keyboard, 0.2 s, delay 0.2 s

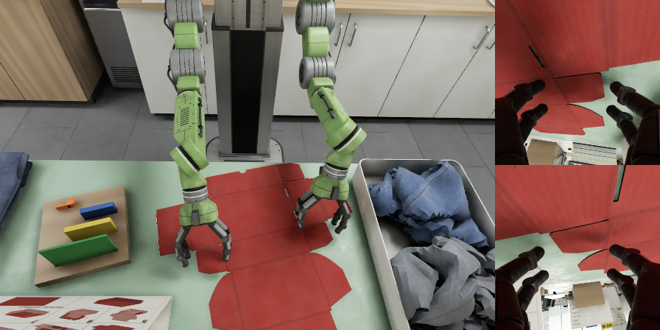R -86 752 307, 15 76 -63, 99 -11 9, 84, tips 18 -50 146, 18 49 147, -18 49 147, -18 -49 147. L 216 754 404, -13 89 -44, 99 12 -6, 83, tips 18 49 146, 18 -50 147, -18 -50 147, -18 50 147. Base. Camera 1590, 2 78 62, 100 -3 0

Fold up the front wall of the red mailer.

R> f2 w1 L> f2
